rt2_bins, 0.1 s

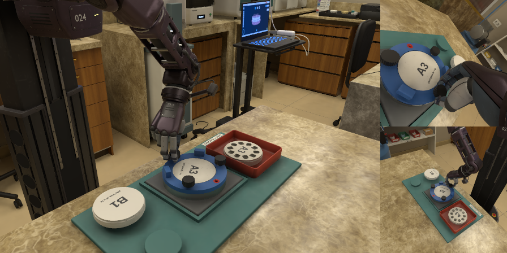R 440 -153 63, -1 1 -100, 9 -100 -1, 16, tips 10 25 104, 21 54 105, 5 52 104, -8 36 47, -18 35 43. Base. Camera 699 -678 427, -34 82 -45, 92 39 0

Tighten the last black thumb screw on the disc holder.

0 128 128 128 128 128 128 247 125 120 131 129 133 130 128 130 130 128 128 128 128 127 129 128 128 128
